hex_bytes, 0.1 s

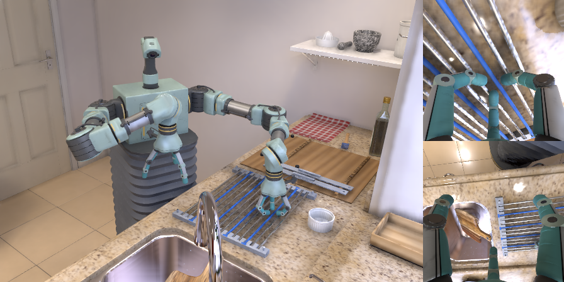R -132 689 1230, 0 100 1, 95 0 30, 142, tips 0 -82 147, 71 41 147, -71 41 147. L 247 866 1250, 6 100 -2, 82 -6 -57, 26, tips 0 22 133, 18 -10 132, -18 -10 132. Base. Camera 1128, 1 42 91, 100 -2 0

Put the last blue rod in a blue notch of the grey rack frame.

8008008008008008000008008008008008008008008008008057FF7F2800800800C90800800800800800800800800800800800800
